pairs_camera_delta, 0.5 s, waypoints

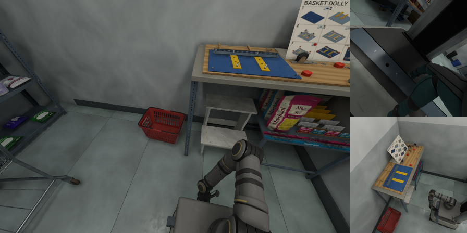R 153 568 748, 0 71 71, -14 70 -70, 81, tips 13 -11 103, 15 92 103, 5 89 106. Base. Head 11 45. Camera 1216, 0 -71 -71

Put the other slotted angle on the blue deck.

position x=-6 y=+12 z=-8 rotation rx=+0.1 ry=-0.2 rz=-0.1 thumb thumb_x=+0 thumb_y=+0 thumb_z=+0 index index_x=-1 index_y=+0 index_z=+0 middle middle_x=+0 middle_y=+0 middle_z=+0 | base forward=+0 left=+0 turn_left=+0.0
